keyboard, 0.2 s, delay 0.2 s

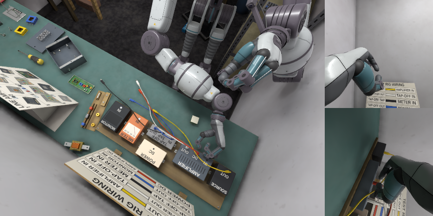R 199 769 47, -75 34 -56, 59 -3 -81, 5, tips 24 40 133, 26 77 135, 9 54 93. L 154 340 179, -71 52 -47, 3 70 72, 5, tips 24 -40 133, 27 -77 135, 8 -54 93. Base. Camera 1650, 2 94 33, 100 -3 0

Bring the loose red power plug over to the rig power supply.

R> d1 r22 w12 e2 l4
